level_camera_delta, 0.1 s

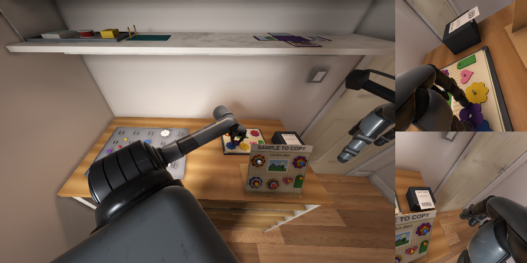R 360 234 197, 0 100 0, 81 0 59, 96, tips 17 -13 122, 29 106 123, 6 107 125, -18 107 121. L 219 558 498, 1 100 -1, -94 1 -33, 11, tips 15 -27 124, 25 -66 125, 6 -45 64, -14 -43 56. Base. Head 54 44. Camera 624, 0 70 71, 100 0 0

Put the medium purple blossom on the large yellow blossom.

R500500500 L541505502500511500489t502491498i499510498m500500500r500500500 B500500500
